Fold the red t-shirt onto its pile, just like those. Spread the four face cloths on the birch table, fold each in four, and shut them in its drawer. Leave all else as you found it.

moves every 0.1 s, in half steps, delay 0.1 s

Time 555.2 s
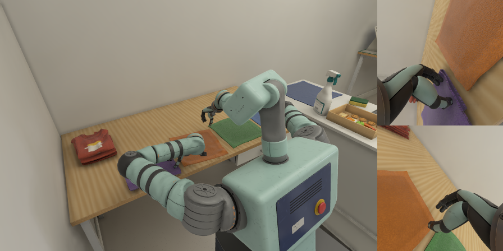C533 R519661498496600504437494577033t513516605i518562606m504562605e609632472 L474681442459589483549506413040t512487604i518434605m503434605e448627381

Lt501496500i500505500m500505500
Lt501496500i500505500m500505500
L500502497t501496500i500505500m500505500
Lt501496500i500506500m500505500
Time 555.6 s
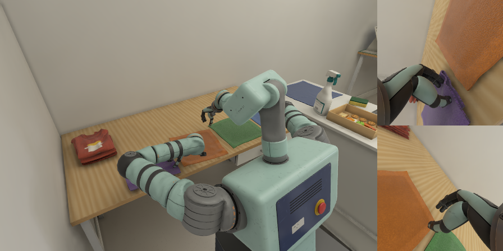C533 R519661498496600504437494577033t513516605i518562606m504562605e609632472 L474681442459589484549507413031t512483604i517439606m503441605e448627381

Lt501496500i500506500m500505500
L497502497t501495500i500506500m500505500
Li500507499m500505500
Lt501495500i501508499m500505500
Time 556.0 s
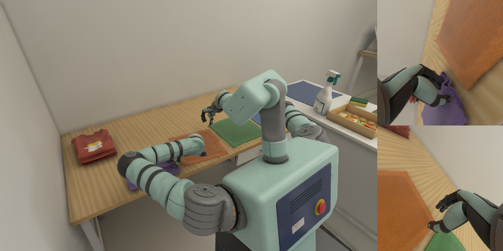C533 R519661498496600504437494577033t513516605i518562606m504562605e609632472 L474682442458589484549507413023t511481604i517443606m503446605e448627381

Lt502495500m500505500
Lt502495500i500506500m500505500
Lt502494500i500506500m500506500
Lt502494500i500506500m500506500
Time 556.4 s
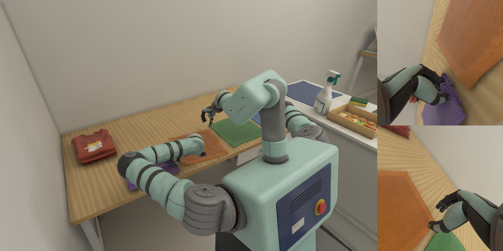C533 R519661498496600504437494577033t513516605i518562606m504562605e609632472 L474681442458589484549507413015t511477605i518449606m503451606e448627381

Lt502493499i500507499m500506499
Lt501497499i500503499m501507499
Lm501508499
Lt501496499i500503499m501506499
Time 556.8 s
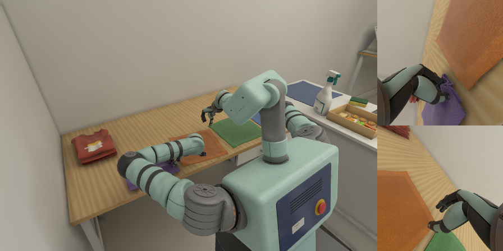C533 R519661498496600504437494577033t513516605i518562606m504562605e609632472 L474681442458589484549507413010t511477605i518452606m503455607e448627381

Lt502483495i499511496m500505496
Lt504471489i499519492m501508494
L502502496t505463482i498524488m501511492
hold
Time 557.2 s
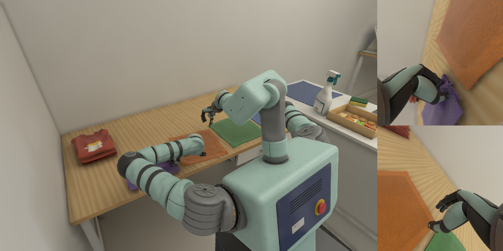C533 R519661498496600504437494577033t513516605i518562606m504562605e609632472 L474682442458589484549507413005t512474604i516456605m504457605e448627381

L500502497
Lm501513493
L500504497t505465482i498521488
hold
Li498522488
Lt505464482
Lm501514492
hold
Li498522488
hold
L500502497
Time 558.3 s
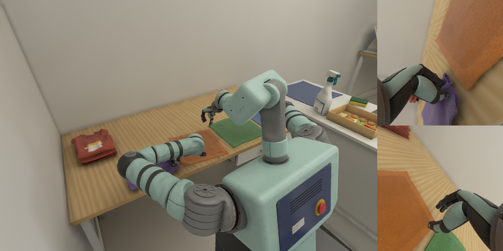C533 R519660498496600504437494577033t513516605i518562606m504562605e609632472 L474681442458589484549507413004t512473605i518457605m504457606e448627381

hold
L500504497i498522488
Lm500514492
hold
hold
Li498522488
Lt505463481m501514492
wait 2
L499494496503500495500i498523488
L499482496508500488500m502514492
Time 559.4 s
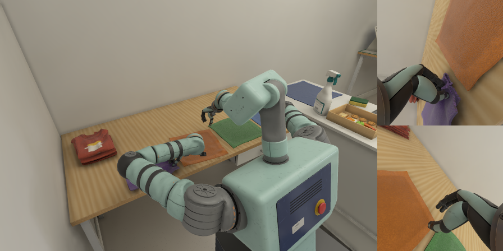C533 R519661498496600504437494577033t513516605i518562606m504562605e609632472 L474681442459590484549507413003t512474605i517458605m503458606e448627381

L496472495510502484500t506462481i498523487
L495466494511502481500m502514492
L494466492512502480500
L494466492512502477500
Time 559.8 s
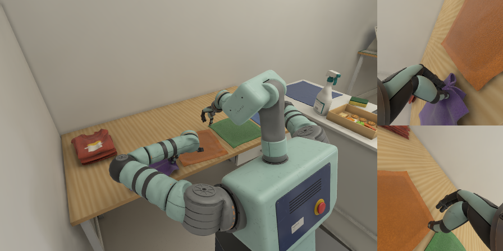C533 R519660498496600504437494577033t513516605i518562606m504562605e609632472 L473676442471595492549507413003t512474605i517458605m503459606e443625375

L489466493512502477500t506461480
L485470491512500477500
L483472488512500477500
L480474485511502476500
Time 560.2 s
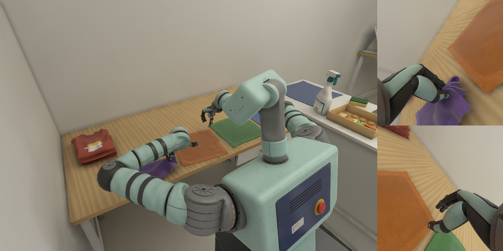C533 R519660498496600504437494577033t513516605i518562606m504562605e609632472 L471669441488599501549507413003t512473605i517458605m503459606e438624366

L480476485512502477500
L479480486511502481500
L480486488507502484500
L484488490506500485500
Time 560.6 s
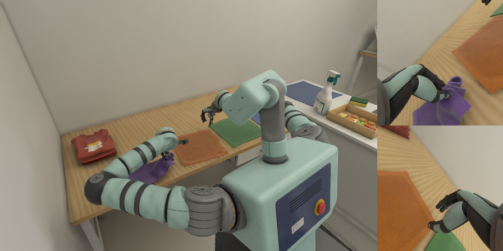C533 R519660498496600504437494577033t513516605i518562606m504562605e609632472 L467665438504599509549506413002t512473605i517458606m503459606e433623353

L492492493504500492500
hold
hold
hold
